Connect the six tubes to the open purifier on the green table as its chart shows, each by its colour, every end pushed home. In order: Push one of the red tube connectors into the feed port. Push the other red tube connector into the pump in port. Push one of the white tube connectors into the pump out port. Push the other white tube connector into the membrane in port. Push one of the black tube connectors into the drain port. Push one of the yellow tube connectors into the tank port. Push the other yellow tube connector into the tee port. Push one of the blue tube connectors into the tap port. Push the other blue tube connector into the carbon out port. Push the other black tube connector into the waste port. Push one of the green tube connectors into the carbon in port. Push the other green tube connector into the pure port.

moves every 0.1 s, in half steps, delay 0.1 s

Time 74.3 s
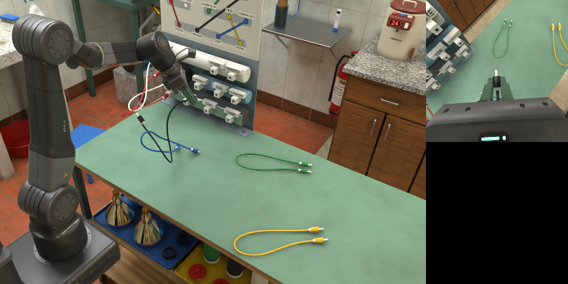C537 R488669542548587511523500403015e405592466

R487378525497466503500
R483386532497464503500
R469422549502460504500
R456470563504456505500
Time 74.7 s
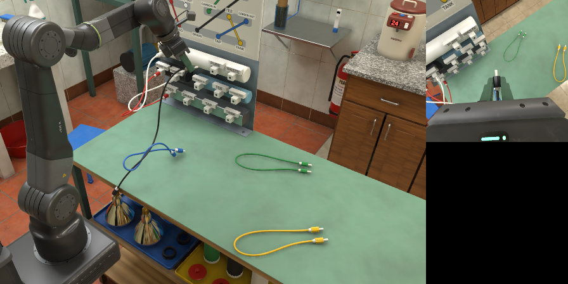C537 R485644549541588523548500412015e404591464

R452532563503466503500
R457582555505478502500
R460608548506484504500
R462612543506488504500
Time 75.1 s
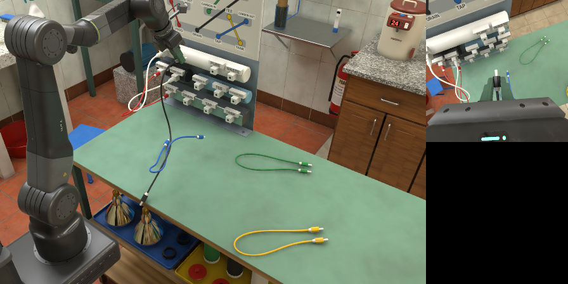C537 R476651561534588533566503425015e404592467

R462610543505490502500
R462610541505490502500
R462610541505488502500
R463610541505488502500
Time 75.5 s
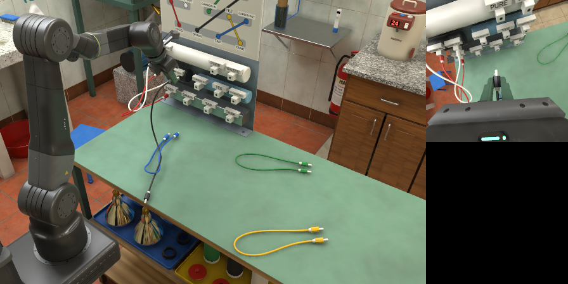C537 R468676572529587539572507431015e405594475

R463612541506490504500
R464610542506490504500
R471606548505490502500
R483598556503490503500
